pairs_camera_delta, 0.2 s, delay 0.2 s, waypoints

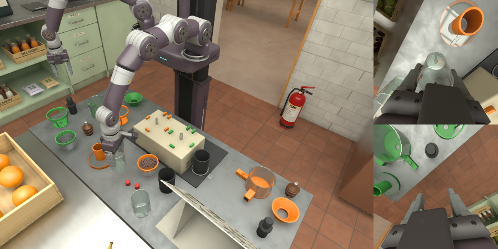R -667 -279 1291, -4 72 69, -93 23 -29, 62. L -292 134 993, -5 74 67, 21 -65 73, 71. Base. Camera 903, 4 -73 -68

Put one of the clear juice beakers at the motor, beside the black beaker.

R: position x=+0 y=+0 z=+0 rotation rx=+0.0 ry=+0.0 rz=+0.0 | L: position x=+48 y=-87 z=-20 rotation rx=+0.8 ry=-6.8 rz=-6.4 grip=-10 | base forward=+0 left=-1 turn_left=+0.0
